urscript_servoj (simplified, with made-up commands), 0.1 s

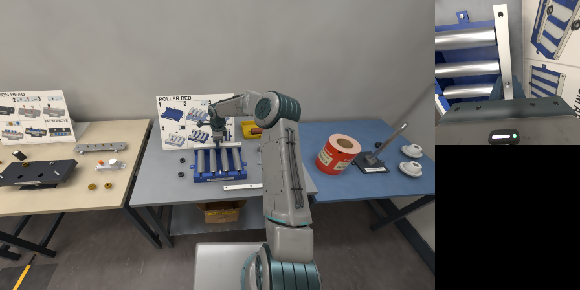R joints 5 54 32 80 -31 55 -60, 652 147 69, 1 0 -100, 100 6 1, 19. Torso joints 532. Base. Camera 5 150 726, 70 0 -71, -1 -100 0
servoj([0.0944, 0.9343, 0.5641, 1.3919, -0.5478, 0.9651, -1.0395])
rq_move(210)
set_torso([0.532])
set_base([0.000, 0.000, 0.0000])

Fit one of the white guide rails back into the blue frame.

servoj([0.0916, 0.9408, 0.5602, 1.3918, -0.5511, 0.9585, -1.0365])
rq_move(255)
set_base([0.000, 0.000, 0.0001])
